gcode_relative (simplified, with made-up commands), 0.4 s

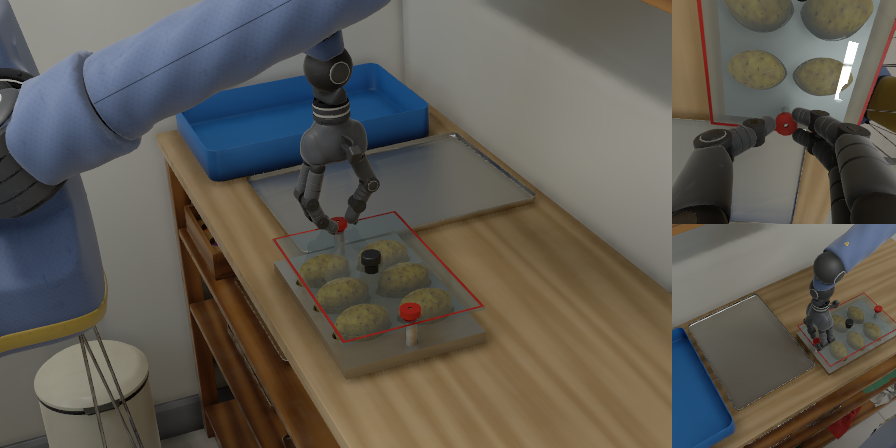R 574 -31 90, 1 0 -100, -100 -6 -1, 20, tips 0 -22 176, 15 19 177, -15 22 178. Base. Camera 68 -1606 958, 27 84 -47, 94 -33 -6

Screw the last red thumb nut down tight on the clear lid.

G91 G1 X-0.4 Y-0.9 Z0.8 A0.2 B0.0 C-41.0 S5.6
